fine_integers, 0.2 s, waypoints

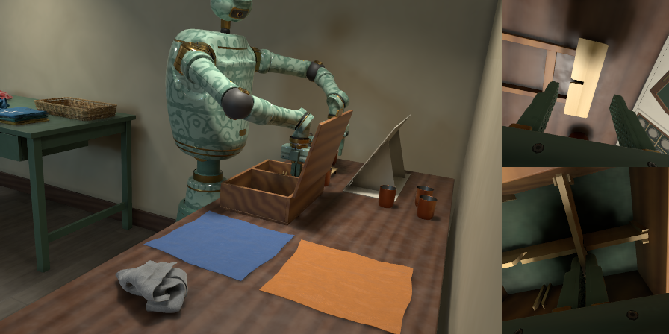R 429 -143 62, 0 0 -100, 100 -4 0, 4. L 472 204 101, 0 -1 -100, 100 -4 0, 61. Base. Camera 846 -1551 516, -37 89 -28, 91 40 7
42936,-14337,6169,22620,21769,-45,373,47197,20357,10135,22600,21746,-88,6096,0,0,0

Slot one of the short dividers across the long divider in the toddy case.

42974,-14338,5515,22584,21790,-2,0,47213,20355,10122,22602,21747,-96,6096,1,-1,0
